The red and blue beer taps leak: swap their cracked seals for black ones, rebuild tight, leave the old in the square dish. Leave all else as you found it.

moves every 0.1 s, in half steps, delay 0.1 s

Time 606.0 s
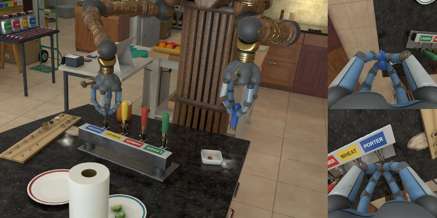C524 R445672629500600500519500598014t500484678i517500678m500517678r483500678e414576727 L570625549500600500406500466022t500521678i520500679m500479679r479500678e629570635

R499496503498594501500t499512493 Lt499489494
R501496504500594500500t499512493 Lt499489494
R501496504500594500500t499512493 Lt499489494
R501496502500594500500t499512493 Lt499489494
R501496502500594500500t499512493e514482485 Lt499489494
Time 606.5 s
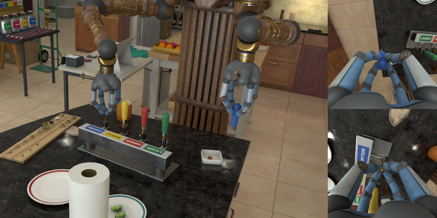C524 R445671629500600500589500546014t500484678i517500678m500517678r484500678e414574727 L570625549500600500406500466022t500521678i520501679m500479679r479500678e629570635

R499496504500594500500t499512493m500482490e521458481 Lt499489494
R499494503500594500500t499512493e520458485 Lt499489494
R501494502499592498500t499512493e522464483 Lt499489494
R501494502500592500500t499512493e525462481 Lt499489494
R499494503500586500500t499512493 Lt499489494
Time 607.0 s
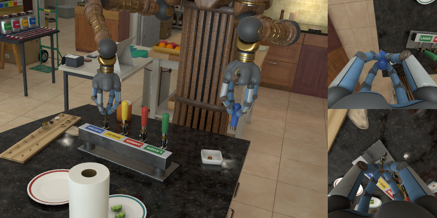C524 R445671629500600500591500459014t500484678i517500678m500517678r483500678e418563724 L570625549500600500406500466022t500521678i520501679m500479679r479500678e629570635

R499496504500550500500t499512493 Lt499489494
R497500505500516500500t499512493 Lt499489494
R499500504t499512493 Lt499489494
Rt499508495i488500493m500488493r512500493 Lt499489494
R501492502t499508495 Lt499489494
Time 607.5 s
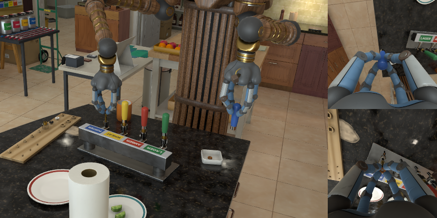C524 R445670629500600500567500426014t500484678i517500678m500517678r484500678e420558723 L570625549500600500406500466022t500521678i520501679m500479679r479500678e629570635

R501472502t499508495 Lt499489494
R499446504500498500500t499508495 Lt499489494
R499422504500492500500t499508495 Lt499489494
R503406503500484500500t499508495 Lt499489494
R517402501499482498500t499509495i486500492m500487493r513500493 Lt499489494
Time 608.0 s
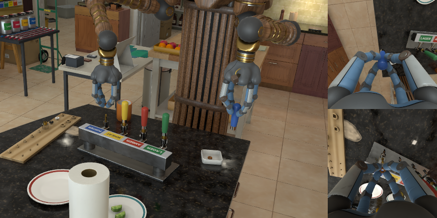C524 R445660629500600500569500428014t500483677i517500678m500517678r483500678e420552725 L570625549500600500406500466022t500521678i520501679m500479679r479500678e629570635

R534412500500480500500t499510495i484500491m500485492r515500492 Lt499489494
R555434495500476500500t499512494i482500490m500483491r517500491 Lt499489494
R577456490500474500500t499512493i481500489m500482490r518500490 Lt499489494
R593482489502472499500t499512493 Lt499489494
R605500487502470499500t499508495i488500493m500488493r513500493 Lt499489494
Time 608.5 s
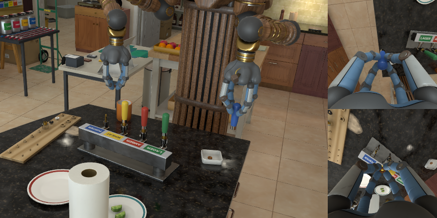C524 R457640628500600499583500444014t500484678i517500678m500517678r483500678e425542725 L570625549500600500406500466022t500521678i520501679m500479679r479500678e629570635

R608510488500470500500t499508496 Lt499489494
R606512489498472501500t499508496 Lt499489494
R606512489500472500500t499508496 Lt499489494
R606512489499470498500t499509495 Lt499489494
R606512489499472498500t499509495 Lt499489494
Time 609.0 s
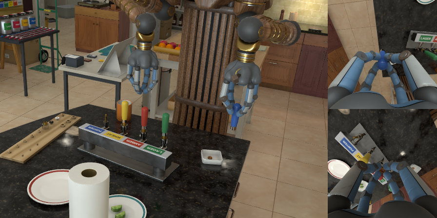C524 R486642623500600500595501469014t500483678i517500678m500517678r483500678e437544713 L570625549500600500406500466022t500521678i520501679m500479679r479500678e629570635

R606510489500472500500t499509495 Lt499489494
R606512489498470501500t499509495 Lt499489494
R606512489497470499500t499509495 Lt499489494
R606510489499472498500t499509495 Lt499489494
R606512489499472498500t499509495 Lt499489494
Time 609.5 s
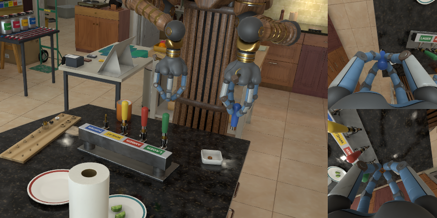C524 R516646619500600500600500497014t500483678i517500678m500517678r483500678e453549700 L570625549500600500406500466022t500521678i520501679m500479679r479500678e629570635

R606512489498470501500t499509495 Lt499489494
R603512488498470501500t499509495i486501493m500487493 Lt499489494m499517490
R606514489499472498500t499511494i484501491m500485491r515500491 Lt499489494
R604518490497472499500t499509495i486501493m500487493r514500493 Lt499489494
R596532490497472499500t499511494i484500491m500485491r515500491 Lt499489494m499517491
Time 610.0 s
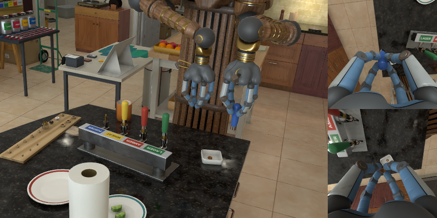C524 R546650615500600501597500525014t500483678i517500678m500517678r483500678e475557690 L570625549500600500406500466022t500521678i520501679m500479678r479500678e629570635

R584550492498474501500t499512493i482500489m499483490r517500490 Lt499489494
R561572495498476501500t499513493i481500489m499482490r518500489 Lt499489494
R541586497497478499500t499512493 Lt499489494
R519592500497480499500t499512493m500482490 Lt499489494
R503584503497482499500t499512493 Lt499489494
